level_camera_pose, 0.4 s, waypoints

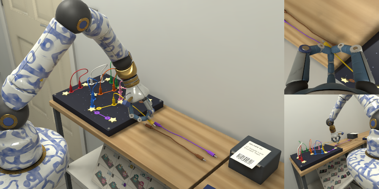R 5 741 1106, 35 92 -18, -55 36 75, 2, tips 0 -9 130, 7 2 132, -10 3 132. Base. Camera 788, -1 50 87, 100 2 0
R501685527535592482445536575002t500500500i500500500m500500500 B500500500

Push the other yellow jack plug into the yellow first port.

R501683527537591483451535580000t500505498i488495491m512496492
